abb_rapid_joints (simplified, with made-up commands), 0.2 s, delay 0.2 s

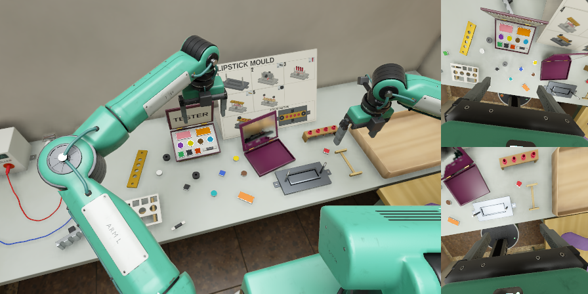R joints 116 64 -97 119 -72 98 -124, 470 -308 240, 0 0 -100, 0 -100 0, 110. L joints 112 29 -94 85 -71 98 -123, 624 127 291, 0 0 -100, 0 -100 0, 104. Torso joints 598. Base. Camera 56 218 886, 59 -15 -80, -24 -97 0
T_ROB_R: MoveAbsJ [116.1,63.7,-97.4,119.4,-72.1,98.2,-123.7], v10, fine, tool0;
T_ROB_R: g_MoveTo 110.0;
T_ROB_L: MoveAbsJ [112.2,28.7,-94.1,85.2,-71.3,98.2,-122.6], v10, fine, tool0;
T_ROB_L: g_MoveTo 103.5;
Set_torso [598.5];
Set_base [0.0,0.0,0.0];

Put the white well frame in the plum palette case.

T_ROB_R: MoveAbsJ [116.1,63.8,-97.4,119.5,-72.1,98.2,-123.7], v10, fine, tool0;
T_ROB_L: MoveAbsJ [111.7,35.6,-95.6,93.3,-72.1,96.3,-109.3], v200, fine, tool0;
T_ROB_L: g_MoveTo 38.1;
Set_base [0.2,0.0,0.0];
